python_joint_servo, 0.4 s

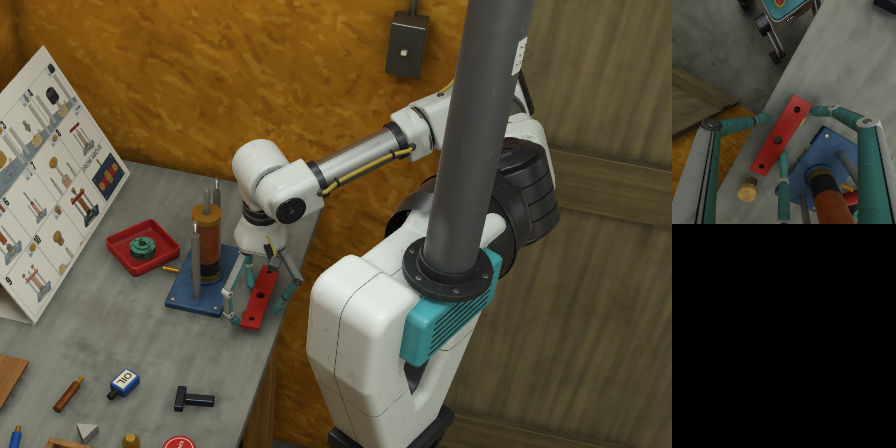R joints 62 59 -94 122 61 -75 39, 438 -240 843, 0 0 -100, 88 48 0, 74, tips 0 -29 200, 44 25 199, -44 25 199. Torso joints 468. Base. Camera -365 636 2078, 45 -60 -66, -76 -65 8
arm.servo_j([1.076, 1.021, -1.646, 2.127, 1.067, -1.303, 0.683])
arm.gripper.move(0.074)
arm.move_thumb(0.000, -0.029, 0.200)
arm.move_index(0.044, 0.025, 0.199)
arm.move_middle(-0.044, 0.025, 0.199)
torso.move(0.468)
base.move(0.000, 0.000, 0.000)

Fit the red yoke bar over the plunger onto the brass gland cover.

arm.gripper.move(0.064)
arm.move_thumb(0.000, -0.012, 0.198)
arm.move_index(0.045, 0.025, 0.199)
